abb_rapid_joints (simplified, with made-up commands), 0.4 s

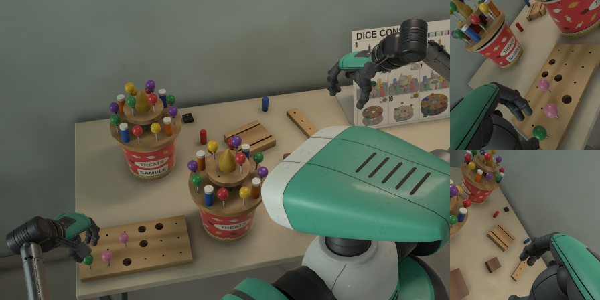R joints 154 88 -78 130 106 -108 44, 339 -301 357, -1 -1 -100, 100 1 -1, 53, tips 15 13 124, 24 80 125, 7 81 125, -10 40 66, -21 39 59. L joints 99 71 -80 92 114 -66 -45, 557 302 105, -1 0 -100, -48 88 0, 33, tips 15 -23 124, 24 -71 126, 6 -71 125, -10 -40 66, -22 -39 60. Torso joints 144. Base. Camera -137 486 1126, 51 -45 -73, -66 -75 0
T_ROB_R: MoveAbsJ [153.6,87.7,-78.2,129.6,106.1,-107.8,43.8], v10, fine, tool0;
T_ROB_R: g_MoveTo 52.8;
T_ROB_R: Set_thumb [14.7,12.7,124.4];
T_ROB_R: Set_index [24.0,80.2,125.4];
T_ROB_R: Set_middle [6.6,80.8,125.1];
T_ROB_R: Set_ring [-9.9,39.9,66.2];
T_ROB_R: Set_little [-21.1,39.1,59.5];
T_ROB_L: MoveAbsJ [98.5,71.4,-80.2,92.3,113.6,-66.5,-45.2], v10, fine, tool0;
T_ROB_L: g_MoveTo 32.7;
T_ROB_L: Set_thumb [15.1,-23.0,124.2];
T_ROB_L: Set_index [23.9,-71.0,125.5];
T_ROB_L: Set_middle [6.0,-70.6,125.1];
T_ROB_L: Set_ring [-10.2,-40.3,66.5];
T_ROB_L: Set_little [-21.6,-38.7,59.8];
Set_torso [143.8];
Set_base [0.0,0.0,0.0];

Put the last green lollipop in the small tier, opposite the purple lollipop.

T_ROB_R: g_MoveTo 53.3;
T_ROB_R: Set_thumb [14.8,12.3,124.4];
T_ROB_R: Set_index [23.9,80.4,125.5];
T_ROB_R: Set_middle [6.6,81.2,125.5];
T_ROB_R: Set_ring [-9.9,40.0,66.3];
T_ROB_R: Set_little [-21.3,39.5,59.0];
T_ROB_L: MoveAbsJ [98.2,71.6,-80.1,92.2,113.4,-65.9,-45.5], v10, fine, tool0;
T_ROB_L: g_MoveTo 32.6;
T_ROB_L: Set_thumb [15.2,-23.0,124.2];
T_ROB_L: Set_index [23.8,-70.6,125.5];
T_ROB_L: Set_ring [-10.3,-40.4,65.6];
T_ROB_L: Set_little [-21.3,-38.7,59.9];
